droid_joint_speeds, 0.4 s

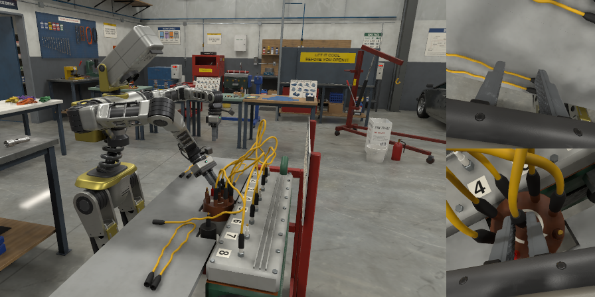R joints 100 -2 -127 97 -125 72 -51, 483 4 89, 65 -15 -74, -24 -97 -1, 16. L joints 106 80 -103 116 94 -91 42, 362 359 197, 0 0 -100, 11 -99 0, 41. Torso joints 469. Base. Camera 830 -1159 610, -26 92 -28, 96 27 2

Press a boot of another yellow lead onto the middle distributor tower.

[-0.12, -0.04, -0.07, -0.10, -0.08, -0.05, 0.03, 1.00, -0.01, -0.02, 0.00, -0.02, 0.00, 0.00, -0.01, 0.63, -0.001, 0.000, 0.000, 0.000]
